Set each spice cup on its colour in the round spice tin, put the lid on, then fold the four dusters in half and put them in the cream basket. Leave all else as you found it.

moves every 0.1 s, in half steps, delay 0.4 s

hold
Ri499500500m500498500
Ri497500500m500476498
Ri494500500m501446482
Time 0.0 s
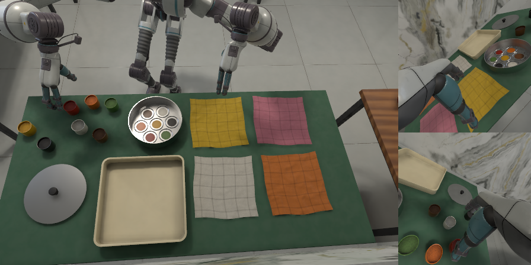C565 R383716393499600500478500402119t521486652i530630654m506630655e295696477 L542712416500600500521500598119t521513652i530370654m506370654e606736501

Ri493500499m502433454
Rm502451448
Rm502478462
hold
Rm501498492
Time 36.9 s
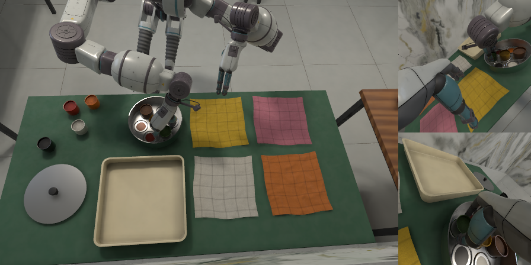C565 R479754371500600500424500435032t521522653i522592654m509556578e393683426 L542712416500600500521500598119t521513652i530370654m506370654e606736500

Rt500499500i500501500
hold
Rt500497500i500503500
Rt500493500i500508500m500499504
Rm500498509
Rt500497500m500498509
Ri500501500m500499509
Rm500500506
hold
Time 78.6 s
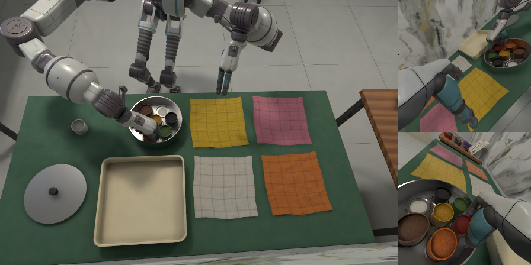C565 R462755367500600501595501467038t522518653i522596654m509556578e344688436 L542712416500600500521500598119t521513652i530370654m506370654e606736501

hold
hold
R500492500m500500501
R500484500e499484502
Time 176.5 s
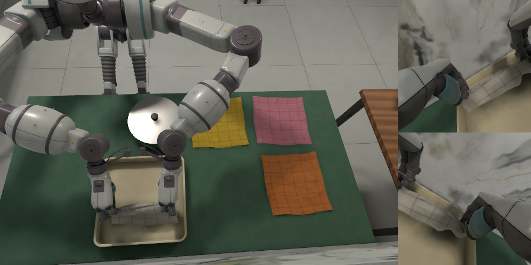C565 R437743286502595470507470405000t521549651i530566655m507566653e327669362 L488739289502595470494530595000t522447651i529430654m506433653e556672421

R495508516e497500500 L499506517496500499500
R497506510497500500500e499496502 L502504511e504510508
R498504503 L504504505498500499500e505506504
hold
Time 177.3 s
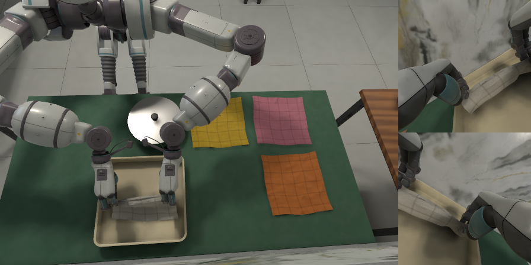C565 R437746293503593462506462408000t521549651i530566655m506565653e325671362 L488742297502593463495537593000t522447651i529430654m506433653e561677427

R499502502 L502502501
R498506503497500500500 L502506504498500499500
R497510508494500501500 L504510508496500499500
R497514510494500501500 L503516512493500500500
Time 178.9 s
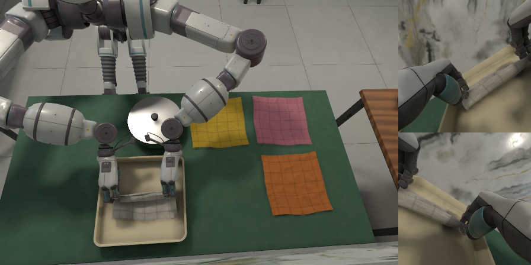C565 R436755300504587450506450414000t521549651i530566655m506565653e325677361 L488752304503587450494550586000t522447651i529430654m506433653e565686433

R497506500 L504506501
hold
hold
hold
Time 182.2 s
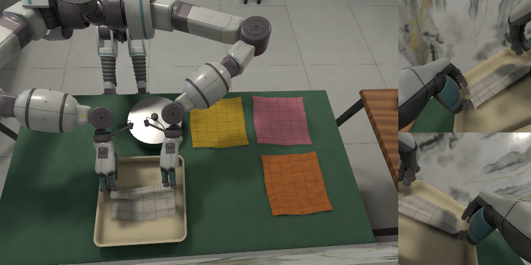C565 R435743311502592461506460408033t521532653i530585655m506585654e322669363 L488741316502592461494539592040t521472653i530412655m505412654e568678441

R500468503530498500500t500499500i500501500m500501500 L498468499532500501500t500501500i500498500m500499500
R499476502523500503500t500495500i500504500m500504500 L498476499524500501500t500504500i500496500m500496500
R500484500514500501500t500493500i500507500m500507500 L500486500514500501500t500506500i500494500m500494500
R502494501507500500500t500490500i500510500m500510500 L500494500507500500500t500509500i500491500m500491500
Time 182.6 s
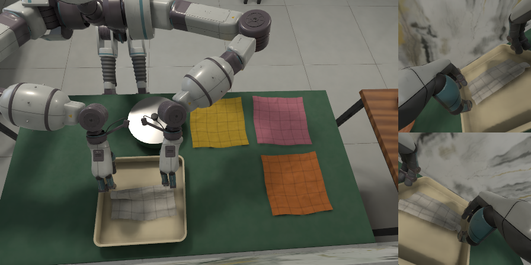C565 R435736313501599484506484401039t521528653i530588655m506588654e320663365 L488734317501599484493516598046t522475653i530409655m505409654e565669437

R502498501t500489500i500510500m500511500 L500498500
Ri500507500m500507500
L500500500i500499500
hold
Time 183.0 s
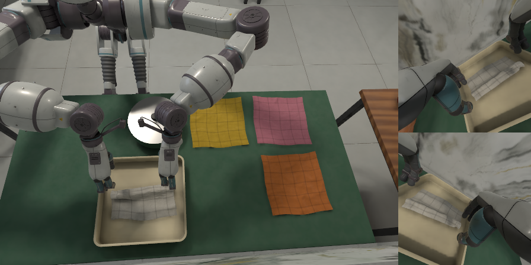C565 R434732314500600499506499400051t521523653i530594655m506594655e320660366 L488730318500600499493501600058t521481653i530403655m505403654e561662433

hold
hold
R497500500 L498500499
hold
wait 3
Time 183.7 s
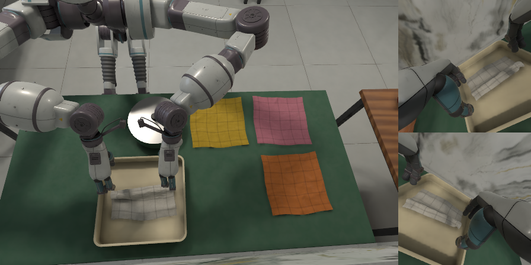C565 R435731314500600499506499400068t521514653i530602655m506602655e320660365 L488729318500600500493500600068t521486653i530398655m505398654e561662432

B500501500
B500503500
B500506500
B500508500
B500510500
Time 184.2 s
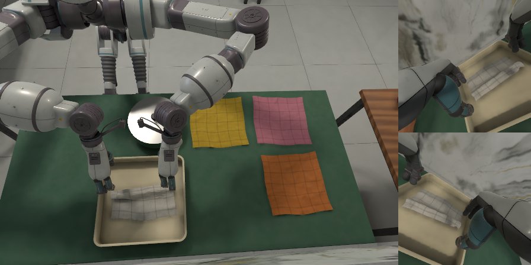C565 R434731314500600499506499400068t521514653i530602655m506602655e320660366 L488729317500600500493500600068t521486653i530398655m505398654e561662432

B500513500
B500515500
B500517500
B500519500
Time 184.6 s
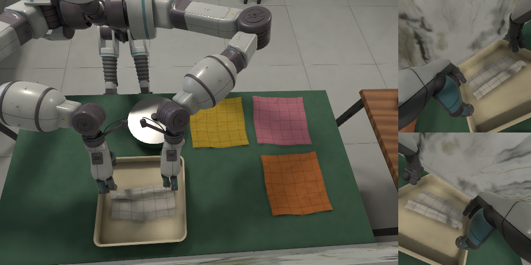C565 R437731314500600499506499400068t521514653i530602655m506602655e322660366 L490729318500600500493500600068t521486653i530398655m505398654e563662432

B501522500
B501524500
B500525500
B500527500
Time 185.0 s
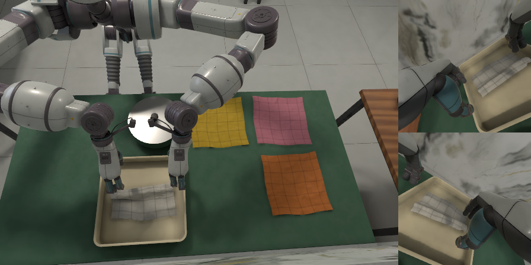C565 R444731315500600499506499400068t521514653i530602655m506602655e328660366 L497729318500600500493500600068t521486653i530398655m505398654e569662433

B500529500
B500530500
B500532500
B500533500
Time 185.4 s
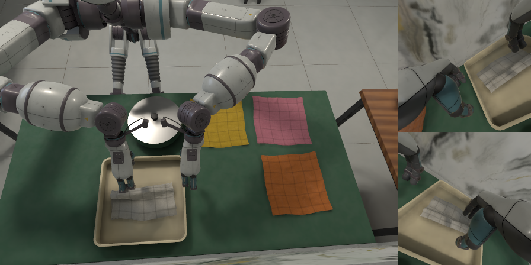C565 R454732315500600500506500400068t521514653i530602655m506602655e338660367 L507730319500600500493500600068t521486653i530398655m505398654e579662433

B501535500
B501536500
B500537500
B500537500
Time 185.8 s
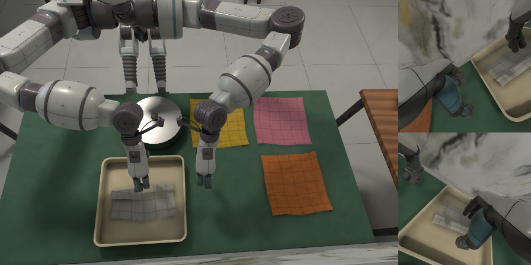C565 R467731317500600499506499400068t521514653i530602655m506602655e352660368 L521729320500600500493500600068t521486653i530398655m505398654e592662434

B500538500
B500539500
B500540500
B501541500
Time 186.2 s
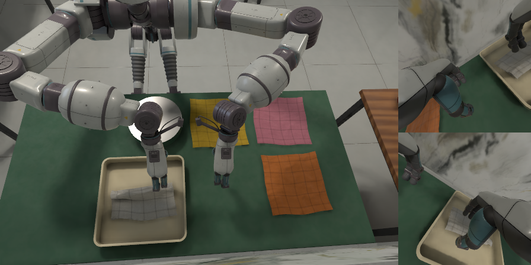C565 R483732317500600500506500400068t521514653i530602655m506602655e367660369 L537730321500600500493500600068t521486653i530398655m505398654e608662435

B501541500
B501541500
B500540500
R500500500 B500540500
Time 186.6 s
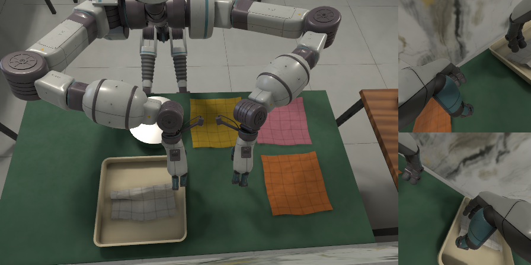C565 R500731319500600499506499400068t521514653i530602655m506602655e384660370 L553729322500600500493500600068t521486653i530398655m505398654e624662437

B500540500
B500540500
B500539500
B501538500
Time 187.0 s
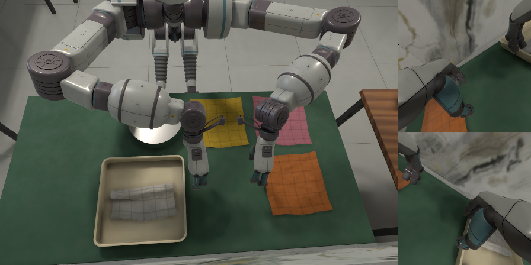C565 R518731320500600500506500400068t521514653i530602655m506602655e402660371 L571729323500600500493500600068t521486653i530398655m505398654e642662438

B501537500
B500536500
B500536500
B500535500
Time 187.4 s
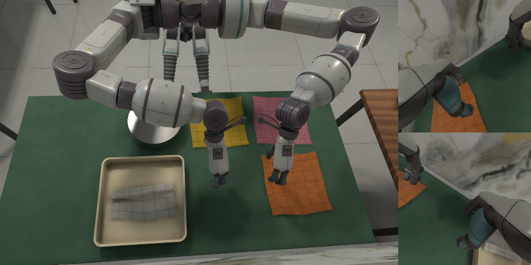C565 R535731321500600499506499400068t521514653i530602655m506602655e419660372 L588729324500600500493500600068t521486653i530398655m505398654e659662439

B501533499
B501531500
B500529500
B500528500
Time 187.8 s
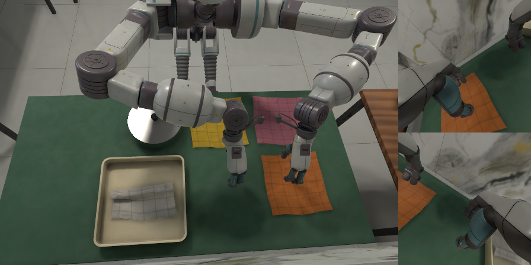C565 R551731322500600499506499400068t521514653i530602655m506602655e435660373 L604729325500600500493500600068t521486653i530398655m505398654e675662440

B500526500
B500525500
B500523500
B500521500
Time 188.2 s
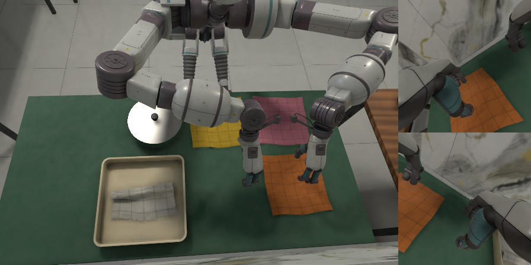C565 R564732323500600500506500400068t521514653i530602655m506602655e448660374 L617730326500600500493500600068t521486653i530398655m505398654e689662441

B500518500
B500516500
B500514500
B500512500
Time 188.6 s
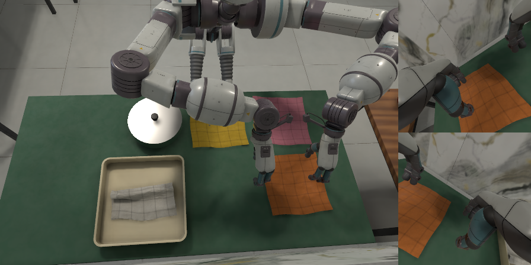C565 R575731324500600499506499400068t521514653i530602655m506602655e459660375 L628729327500600500493500600068t521486653i530398655m505398654e700662442

B501509500
B501507500
B500505500
hold
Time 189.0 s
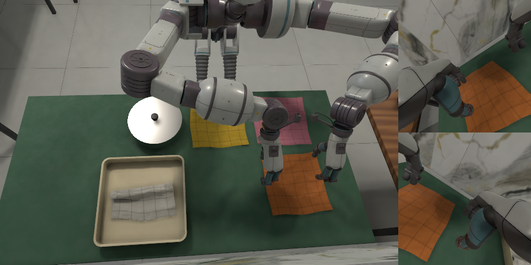C565 R581731324500600499506499400068t521514653i530602655m506602655e466660376 L634729328500600500493500600068t521486653i530398655m505398654e707662442

hold
hold
hold
hold
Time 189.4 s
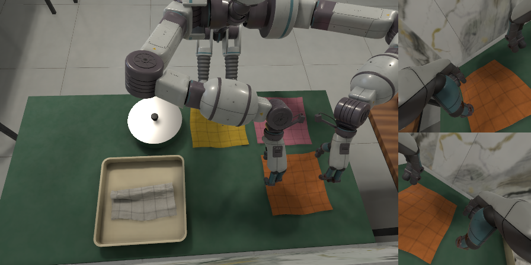C565 R584732324500600500506500400068t521514653i530602655m506602655e470660376 L637730327500600500493500600068t521486653i530398655m505398654e710662442

hold
hold
hold
Rt501501500i500499500m500499500 Li500501500m500501500
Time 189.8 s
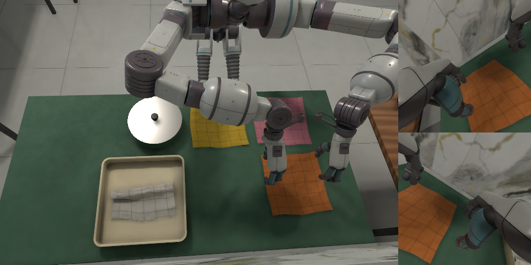C565 R584731324500600499506499400068t521514653i530602655m506602655e470660376 L637729328500600500493500600068t521486653i530398655m505398654e710662442

R504506498 L504506498
R509512494t500502500i500498500m500498500 L509514494t500498500m500502500
R517524488503498500500 L517526491503500500500t500496500i500501500m500501500
R526534482504498501500t500502500m500498500 L522534487504498501500t501492500i500504500m500502500
R531542479504498501500t500502500i500499500m500499500 L528542483504498501500t500498500i500503500m500502500
R533546477504498501500t500508500i500495500m500498500e538524486 L531546483504498501500t500495500i500504500m500503500
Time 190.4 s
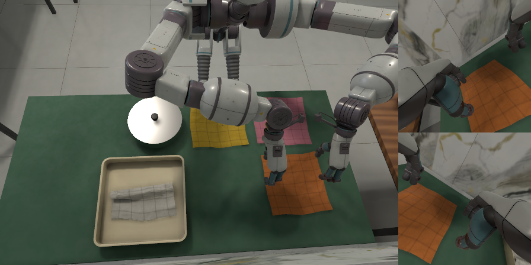C565 R584732324500600499506499400067t521514653i530602655m506602655e470660376 L637730327500600500493500600068t521486653i530398655m505398654e710662442

R531546479506498499500t500502500i500497500m500497500e535522487 L529548485504498501500t499500500i500501500m500501500
R530544480t500504500i500497500 L525546487504500501500i500501500
R522542484503500500500t501510499i500493499m500495499 L521542489503500500500t500496500i500504500m500502500
R514542491t500501500i500499500m500499500 L515542494t500500501i500501500
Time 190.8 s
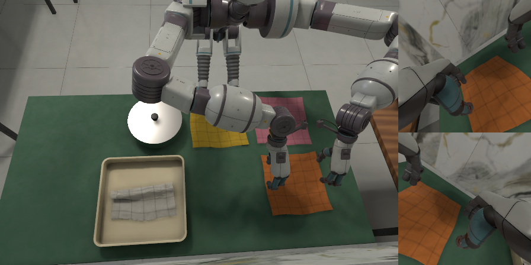C565 R589739321499600502507502400064t521516653i530600655m506600655e476665373 L642737325500600502493498600060t522481653i530401655m505400654e710664441

R506538495t500498500 L506538495t500498500i500502500m500501500e500522493
R502534497 L501536498t500502500i500499500m500501500e500522493
R500530500t500497500 L500530500500500500500e499512494
R500524500 L500524500
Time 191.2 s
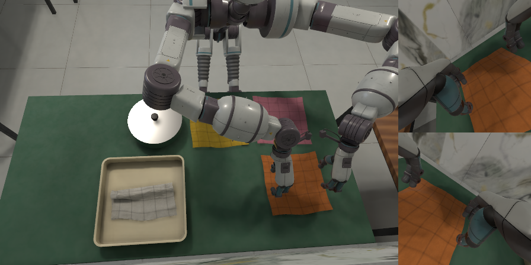C565 R595748317499600506508506401053t522522653i530595655m506596654e483671371 L647747322500600506492494600057t521480653i530403655m505402654e710667439

R500520500 L500518500
R500516500e503502500 L500514500
R500514500 L500514500
R500510500 L499512502
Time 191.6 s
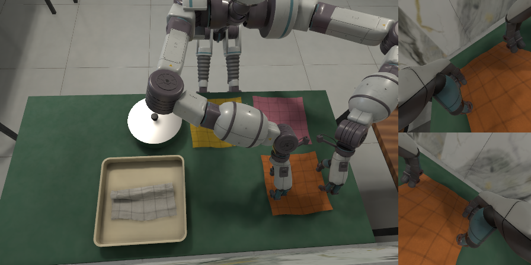C565 R596756316499600506508506401055t521521653i530596655m506596655e485675370 L648754321500600506492494599055t521479653i530404655m505403654e710670438

R500510500 L499510502
R500506500 L500506500
hold
hold
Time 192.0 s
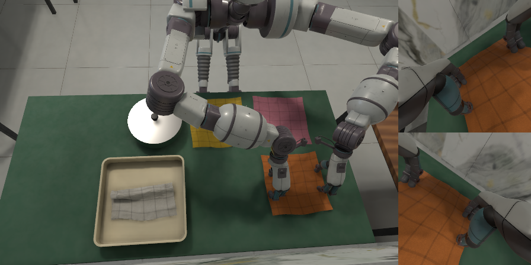C565 R596760316499600506508506400056t521520653i530596655m506596655e485677369 L648758321500600506492494600056t521480653i530404655m505404654e710671437

R500506500 L500506500
R500508500t500502500i500498500m500499500 L500508500t500499500i500502500m500502500
R500508503t500503500 L500508503t500497500m500501500
Rt500508500i500495500m500498500 Lt501492499i500505499m500503499
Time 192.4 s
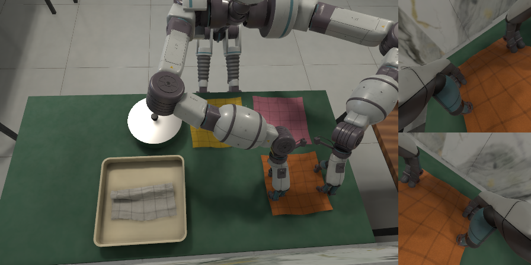C565 R596761316499600505508506400055t521520653i530596655m506596654e485677369 L648759321500600506492494600056t521480653i530404655m505404654e710671437

R501508506t500502500i500497500m500497500 L501508506t500498500i500503500m500503500
R500508507t500503500m500499500 L500508507t500497500m500502500
R498508509t501510498i500490498m500495499 L500506507t500490499i500510499m500504500
R498508509t501515497i500487498m500494499 L501508508t500499500i500501500m500502500
R500506507t501522495i499484497m500490498 L501508508t500499500i500499500m500504500
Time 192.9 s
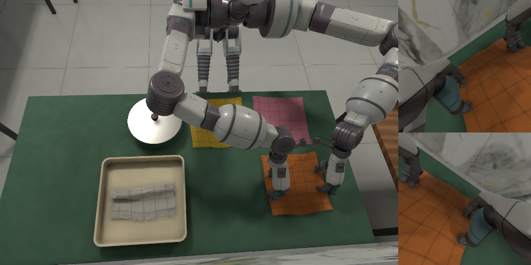C565 R596761316500600505508505400050t522525653i530595655m506596654e485677369 L648759321500600505492495600050t522475653i530404654m506406654e710671437

R500506507t501517496i500488498m500490499 L500506507t500498500i500504500m500502500
R500504507t499490503i500505502m500501501 L501506506t500502500i500502500m500501500
R501502506t499486505i500506503m500503502 L501508506t500498500i500506500m500503500
R501504506t499492503i500503502m500500501 L501508508t500498501i501500500m500505500
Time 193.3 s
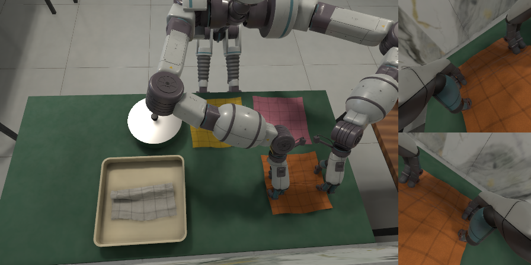C565 R596761317499600505508505400033t522536651i530585653m506594654e485678369 L648759323500600505492495600044t522471653i530405654m506409654e710671438

R499504504t500507499i500496499m500497500 L501508508t500498501i500501500
R499506504t499500500i500499500m500498500 L500508507t500497500m500505500
R501506506t500499501i500499501m500501501 L500508507t500496500i500501500m500505500
R500506507t500501500i500499500m500499500 L500508507i500501500
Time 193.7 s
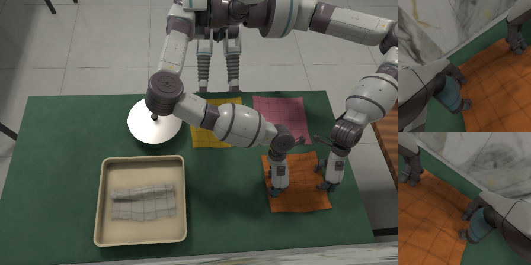C565 R596761319499600505508505400032t522534653i530583654m506590654e484678369 L648759323500600505492495600043t522471653i529403655m506412654e711671439

R500506507t501511497i500493498m500496499 L501508508t500497500i500501500m500504500
R500506507t500501500i500497500m500500501 L500508507t499497500i500500499
Rt500501500i500499500m500499500 L500508507t499497500i500500499m500504500
R500506507t500506499i500496499m500496500 Lt500497500i501500500
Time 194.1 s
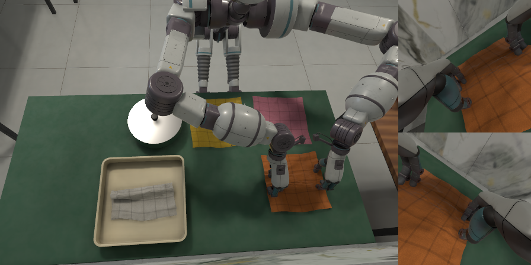C565 R596761320499600505508505400030t521536653i530581655m506591654e484677369 L648759325499600505492495600038t522467653i530400655m506418654e711671439

R500506507t500498501i500500501m500501500 L501506506t500497500i500501500m500504500
R500506507t500499501i500499501 L501506506t500497500
R500506507t499498502i500499501 L500506507t500497500i500501500m500504500
Ri500496500m500500501 L500506507t500497500
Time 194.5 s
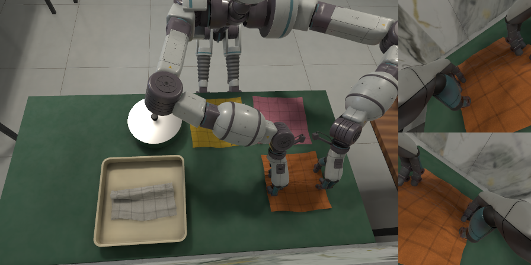C565 R596761320499600505508505400024t522540652i530577654m506592654e484677370 L648759326499600505492495600035t521464653i529395654m506423654e711672440

R499506504t500503500m500500501 L501506506t500497500i500502501
Rt501506498i500496499m500497500 Lt500497500i500502501
Rt500501500i500499500m500499500 Lt500500499i500504501
R499508502t500502499i500498499m500498499 Lt500493497i500509500m500503499
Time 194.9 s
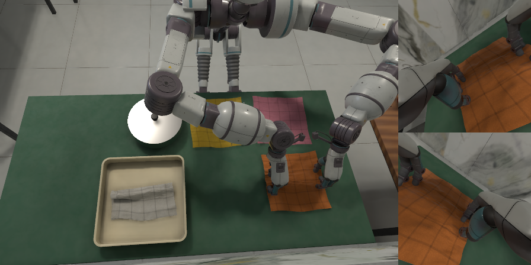C565 R596761322499600505508505400024t521541653i530575655m506595654e484677370 L648759327500600505492495600031t522460653i529392654m506427654e712672441

Rt501510497i500493498m500495499 Lt500499500i500503500m500503500
Rt500500501i500498500m500499500 Lt500501501i500499500m500504500
Rt499499501i500499501m500500501 Lt500503502m500504501
Rt499497502i500499502 Lt500499501m500504500
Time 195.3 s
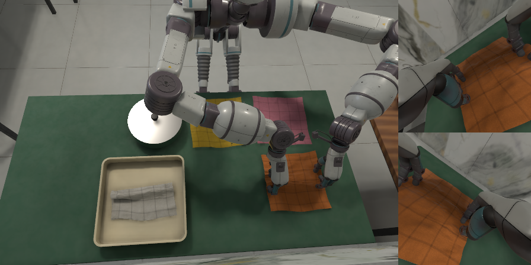C565 R596761322499600505508505400019t522545653i530572654m506596655e483677370 L648759327500600505492495600028t522458653i529391655m506428654e712672441

Rt500502500i500497500 Lt500497500m500505500
Rt500503500i500495500 Lt500496500m500505500
Rt500503500i500494500 Lt500496500m500505500
Rt500503500i500495500 L502508501
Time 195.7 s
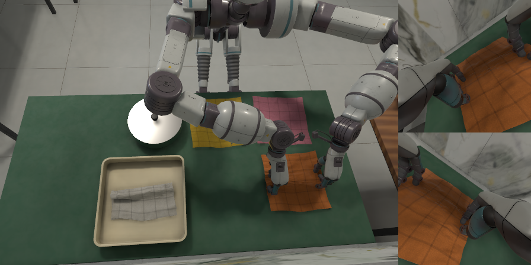C565 R596761322499600505508505400016t521546653i530569654m506597654e483677370 L648759327500600505492495600025t522457653i529390655m506433655e712672441

Rt500503500i500495499 Lt500496500
Rt500505500 Lt499496500
Lt499496500
Rt500507499 Lt500495500
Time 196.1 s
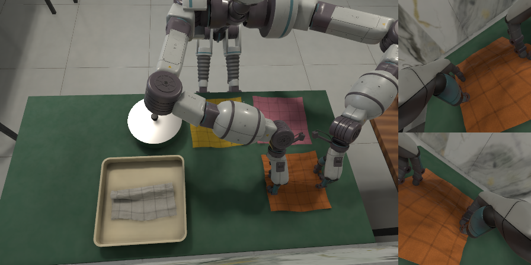C565 R596760322499600505508505400012t521548653i530564655m506597655e483677370 L648759327500600505492495600018t522453653i529390655m506439655e712672441

Rt501511496i499492497m500497499 Lt500494498i500503500m500502499
Rt502522492i499484494m500493499 Lt502484494i500510500m501506497
Rt501505499i500497499m500497500 Lt500498500i501503500m500501500
Rt502508497i500492497m500498500 Lt499500501i500501500
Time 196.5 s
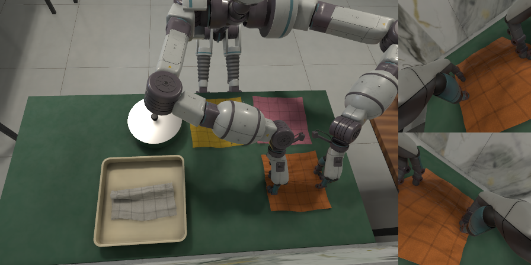C565 R596760322499600505508505400011t521549654i530563655m506597655e483677370 L648759327500600505492495600015t521449654i529390655m506439655e712672441

Rt503518493i498485494m500495499 Lt499496498i500507500m500503498
Rt504529487i498478490m500491498 Lt498503500i500502500m500500499
Rt505529487i498477490 Lt498502501i500502500m500499500
Lt499495498i500508501m501503499
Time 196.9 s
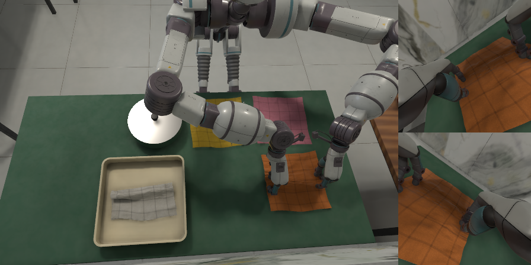C565 R596761322499600505508505400008t520551654i530564655m506596654e483677370 L648759327500600505492495600006t523442652i530391654m506440655e712672441

Rt503498501i500497499m500503502 Lt501483493i500516500m501507497
Rt505498502m500500502 Lt502476488i500522499m501510495
R500502500m500499502 Lt501481490m501508495
Rm500498501 Lt497518506i500498500m500495502
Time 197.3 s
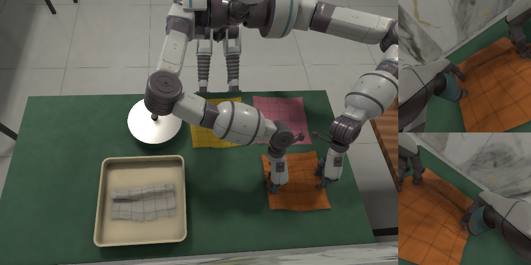C565 R596761322499600505508505400000t518556652i530563655m506588652e483678370 L648759327500600505492495600007t523443653i529391654m506440654e712672441

Rm500497501 Lt496523510i500500501
Rm500496501 Lt497512505i500507499m499497502
Lt497511503i501501500m499496502
Rm500496501 Lt498506502i501500500
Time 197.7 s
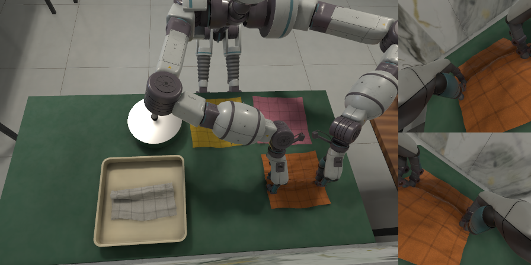C565 R596761322499600505508506400000t515558652i530561654m506587654e483678370 L648759327500600505492495600000t525422643i529406654m507448650e712672441

Rm500496501 Lt499499500i500505500m500500501
Rm500496501 Lt500486494i500512499m501504498
Rt507501500i499497499m500499499 Lt501479489i500518497m501507496
Rt508512496i499489496m500495498 Lt497509503i500498500m500497501
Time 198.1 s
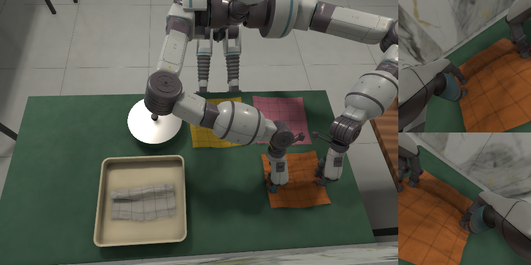C565 R596761322499600505508505400000t515558652i530561654m506584654e483677370 L648759327499600505492495600000t523440651i530406654m506443653e712672441

Rt509522490i499483492m500492496 Lt498513504i500500501m499496502
Rt509524489i499481491m500491497 Lt499502501i500507500m500499501
Lt500487494i500514498m500504498
Rm501493498 Lt501480491i500517496m501506497
